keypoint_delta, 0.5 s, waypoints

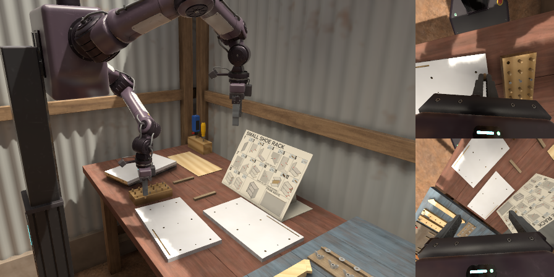R 103 260 1030, 0 100 0, 17 0 99, 110. L -261 622 1174, -1 100 0, -29 0 96, 6. Base. Camera 711, 0 31 95, 100 -1 0

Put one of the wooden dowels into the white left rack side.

R500500501 L519505479501500492505500507
